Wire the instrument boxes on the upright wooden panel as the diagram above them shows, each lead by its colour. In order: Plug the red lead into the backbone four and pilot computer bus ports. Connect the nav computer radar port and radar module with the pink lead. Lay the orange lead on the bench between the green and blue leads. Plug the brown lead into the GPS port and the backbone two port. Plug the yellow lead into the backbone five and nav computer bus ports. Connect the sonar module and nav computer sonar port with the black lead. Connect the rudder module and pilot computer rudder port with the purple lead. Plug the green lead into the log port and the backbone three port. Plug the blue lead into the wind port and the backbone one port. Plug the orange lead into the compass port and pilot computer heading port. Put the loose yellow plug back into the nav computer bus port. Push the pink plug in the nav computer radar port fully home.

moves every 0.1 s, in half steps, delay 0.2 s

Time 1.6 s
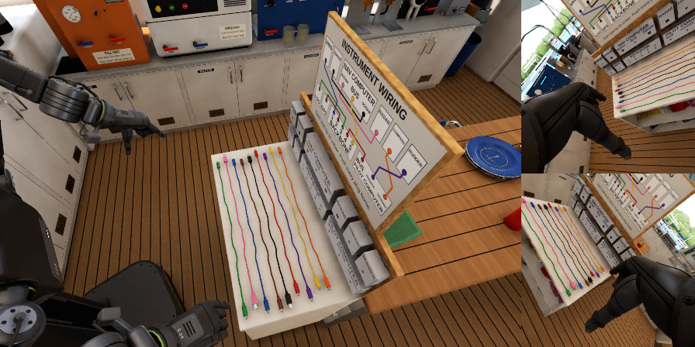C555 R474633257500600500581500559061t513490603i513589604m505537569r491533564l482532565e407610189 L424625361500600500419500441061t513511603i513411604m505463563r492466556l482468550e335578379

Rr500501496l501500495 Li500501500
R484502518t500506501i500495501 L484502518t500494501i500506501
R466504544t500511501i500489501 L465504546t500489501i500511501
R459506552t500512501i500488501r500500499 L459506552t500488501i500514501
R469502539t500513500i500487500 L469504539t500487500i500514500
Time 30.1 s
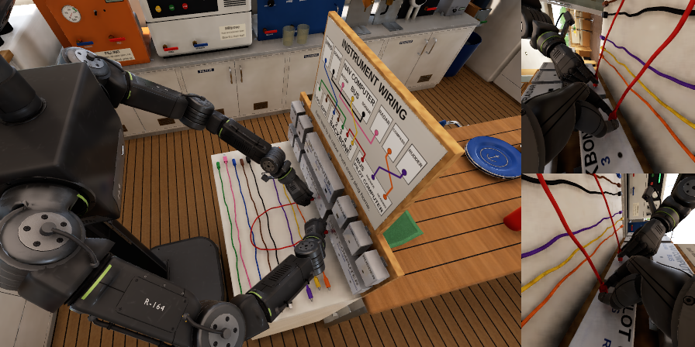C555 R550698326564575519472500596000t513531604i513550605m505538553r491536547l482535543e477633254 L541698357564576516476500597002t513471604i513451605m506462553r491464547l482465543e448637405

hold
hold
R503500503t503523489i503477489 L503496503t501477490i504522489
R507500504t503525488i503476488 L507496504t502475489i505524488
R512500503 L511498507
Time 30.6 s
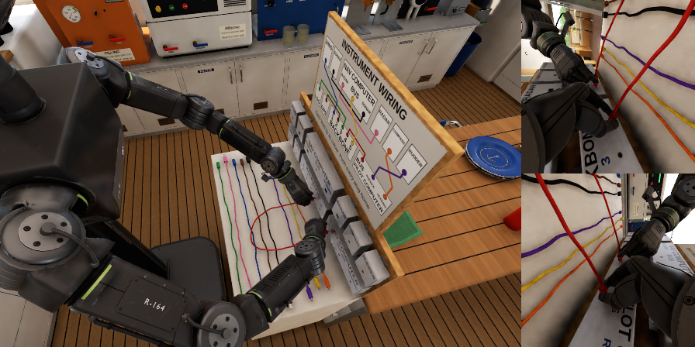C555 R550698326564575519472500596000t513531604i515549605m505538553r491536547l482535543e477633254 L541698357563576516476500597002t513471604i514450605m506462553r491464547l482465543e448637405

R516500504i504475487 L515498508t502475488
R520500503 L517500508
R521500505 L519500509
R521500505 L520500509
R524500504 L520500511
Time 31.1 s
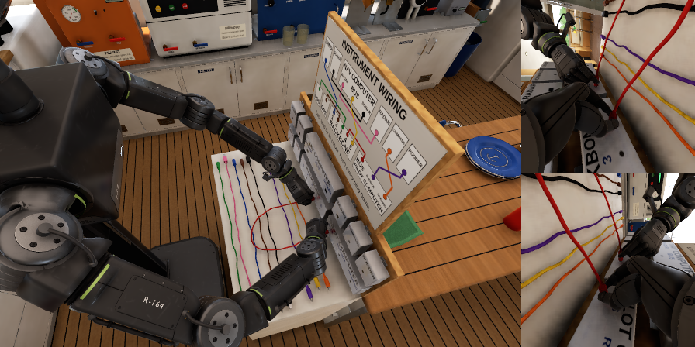C555 R551698326564575519471499596000t514531604i514550605m505538553r491536547l482535543e478633257 L543697358563576515477500597001t515470604i513450605m506462553r491464547l482465543e450635403

L519500509t499476489
hold
R506500501 L505500503
R498500501 L500500502
L498500501
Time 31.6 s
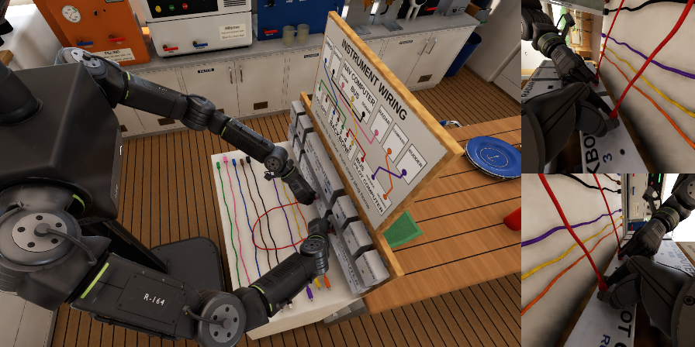C555 R552698327564575519471500596001t516531604i514551605m505538553r491536547l482535543e478633259 L544698358563576515477500597001t516470604i513450605m506462553r491464547l482465543e451635402

hold
R500500502
Lt498476489i505525487
hold
Rt501519492i504479491 Lt499481492i504519491
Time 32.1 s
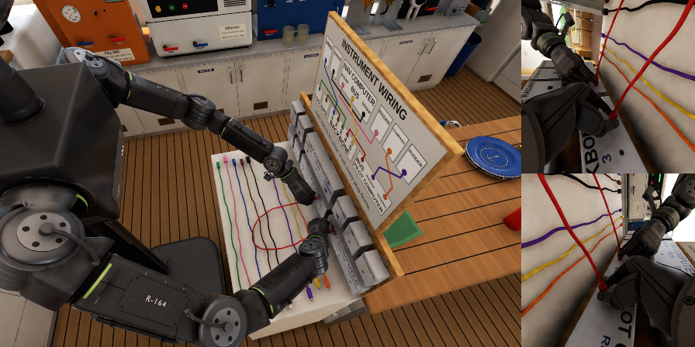C555 R552698327564575519472500596001t515531604i513551605m505538553r491536547l482535543e478633257 L544698358563576515476500597001t515470604i513450605m506462553r491464547l482465543e450636403

Rt500507498i501493498 Lt500493498i501507498
Rt500499500i500501500 Lt501500500i500499500
Rt500499500i500501500 Lt501501500i500499500
Rt500499500i500502500 Lt500502500i500499500
Rt500498500i500502500 Lt500502500i500499500
Rt500494500i500506500m500500501r500499501l500500501 Lt499507500i500495500m500500501r500501501l500500501
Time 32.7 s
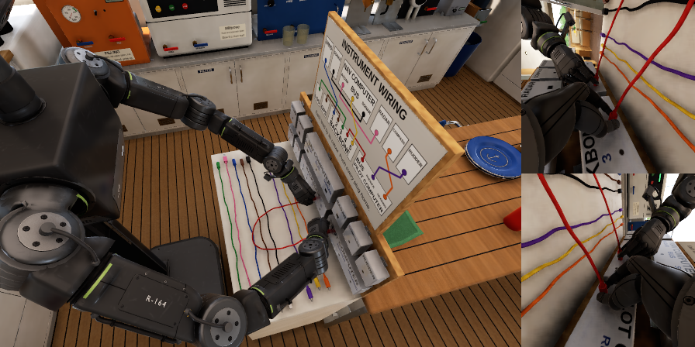C555 R552698327564575519472500596004t515528604i513553606m505538553r491536547l482535543e478633257 L544698358563576516476500597004t515472604i513448605m506462553r491464547l482465543e450635403

Rt499492500m500500503r500500503l501498502 Li500493500m500500503r500502503l501502502
Rt498494500i500503500m500500504r500499504l500499504 Lt499505500i500495500m500501504r500501505l500502504
Rm500500505r500497504l500499503 Lt499502500i500498500m500500505l500501503
R494496499m500499504r500498504 L494496499m500500505r500500502l500500502
R478492497m500500503r500499504l500500503e501490480 L477492494m500500505r500500502l501500501
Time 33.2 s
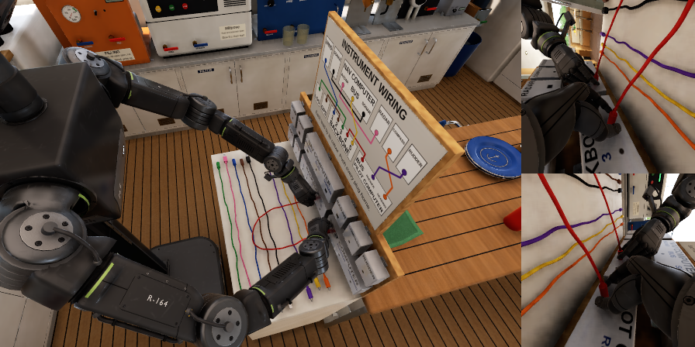C555 R552698327564575519472500596014t514521604i513558606m505538555r491536550l482533545e478633257 L544698358564576516476500597014t514479604i513442605m506463556r491466550l482467545e450635403

R461484491m500500502e500480457 L459484490t499500500l501500501
R449470488498508500500m500500502e505460437 L444470493500494500500r500500502l500500501
R446460483498514500500m500500502r500500501l501500501 L438456500500488500500r500500502l500500501e449526541
R442454484500518500500 L438448508502482500500l500500501
R440454486502522500500m500500501 L441448517502476499500l500500501
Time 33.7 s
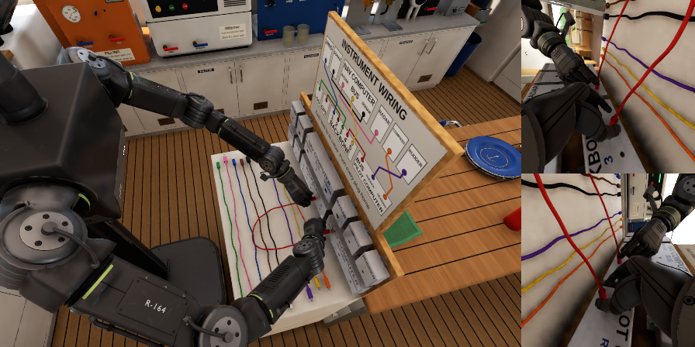C555 R547695325565575517474501597015t513520604i513558606m505537560r491534555l481533549e478627247 L538695357563576516475500597014t513479604i513442605m506463562r491466554l482467548e443639409

R442456486502528500500m500500501l500500501 L439450523502470499500r500500501l500500501
R445460481500536498500 L435454530502466499500l500500501
R444462474499542496500 L428456536502462499500
R441470473499546496500 L422464541502458499500l501500501
R439478471499548498500 L421474547502456499500
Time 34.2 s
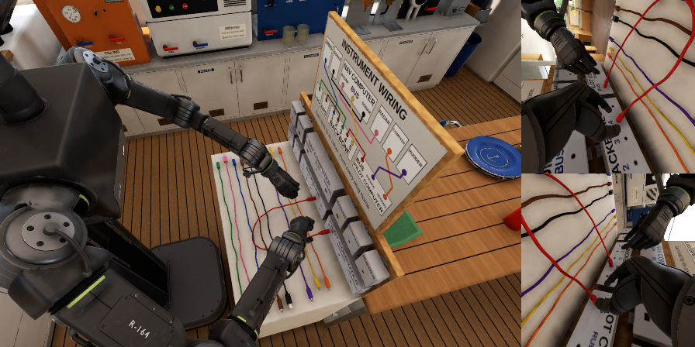C555 R536687322566575507490500599015t513520604i513558606m505537562r492534555l482533550e471629238 L526685361560575528459499591014t513479604i513442605m506463562r491466555l482467549e432645414

R439486471499548498500 L420484549502454499500
R439494471497548497500 L420494549502454499500
R440502469497548497500 L420502549504454499500
R440508467497548497500 L420510551504456499500
R440514465499548498500 L422516551504456499500
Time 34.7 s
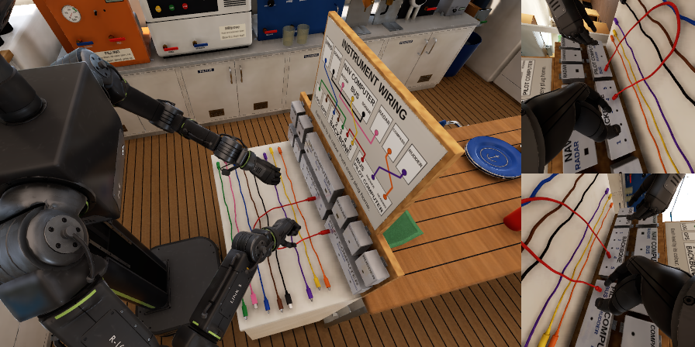C555 R524683315566573484522501597015t513520604i513558606m505537562r492534555l482533550e454641235 L510680371549574546433499574014t513479604i513442605m506463562r491466556l482467550e415651415

R441518463499548498500 L423522556504456499500
R443522462497548497500 L423528556504454499500
R444528458497548497500 L423532558504454499500
R447530456497548497500 L424536558504456499500e427510479
R448534453496548499500 L426536560504456499500e421512461
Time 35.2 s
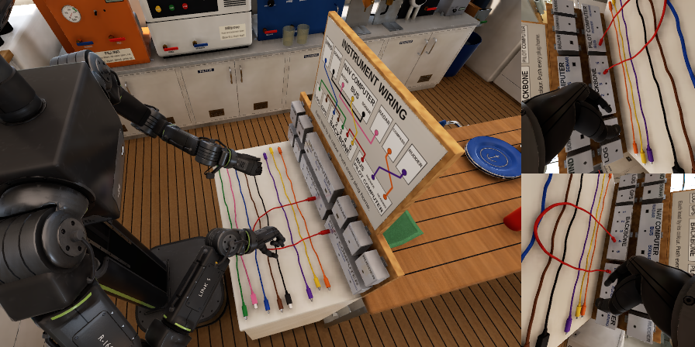C555 R510685306557572460557501582015t513520604i513558606m505537562r492534555l482533550e436651239 L492683384531573561411499546014t513479604i513442605m506463562r491466556l482467550e396656412

R450534451496546499500e420528534 L427540563504456501500e415516441
R453536446496546499500e404528547 L427540565504456501500e415514426
R454538444496546499500e393528559 L429542565504456501500e424510431
R459538441496548499500e395522568 L431542566504456499500e440504441
R463540440496548499500e404518576 L437544565504456499500e453504437
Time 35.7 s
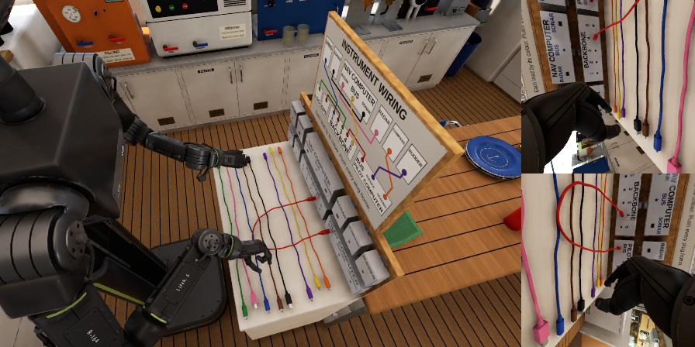C555 R500692296542571443581500559015t513520604i513558606m505537562r492534555l482533550e419657246 L476691398510571569401499516014t513479604i513442605m506463562r491466556l482467550e379658402

R469542439496548499500e418512577 L444544563504456501500e467504441
R475540449498542500500e445510565 L455542551504460501500
R484536463498534501500e472508549 L469536534502466500500
R491528479498524501500 L484528517502478500500
hold
